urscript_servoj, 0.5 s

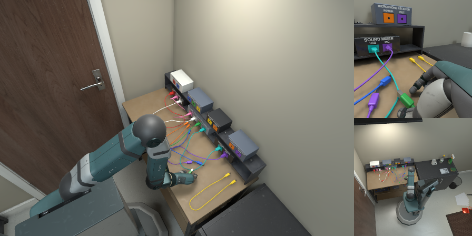R joints 102 46 141 -64 50, -2 -448 16, 35 -54 -76, -76 -64 10, 20, tips 16 22 124, 15 72 125, 6 43 74. Torso joints 619. Base. Camera -330 -141 977, 54 -35 -76, -52 -85 3
servoj([1.7874, 0.8059, 2.4664, -1.1195, 0.8683])
rq_move(202)
set_thumb([0.016, 0.022, 0.124])
set_index([0.015, 0.072, 0.125])
set_middle([0.006, 0.043, 0.074])
set_torso([0.619])
set_base([0.000, 0.000, 0.0000])

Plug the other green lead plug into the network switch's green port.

servoj([1.7875, 0.8104, 2.4629, -1.1205, 0.8672])
rq_move(231)
set_thumb([0.015, 0.030, 0.124])
set_index([0.015, 0.064, 0.125])
set_base([0.000, 0.000, 0.0004])
